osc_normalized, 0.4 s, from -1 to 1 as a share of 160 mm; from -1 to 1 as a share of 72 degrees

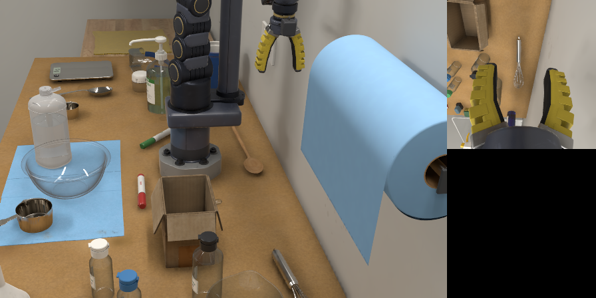R 288 137 391, -3 1 -100, 1 100 1, 51. Camera 1265 -137 748, -87 15 -48, 16 99 3

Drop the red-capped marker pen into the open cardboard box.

[-0.209, -0.400, -0.401, 0.023, 0.103, -0.021, 0.26]
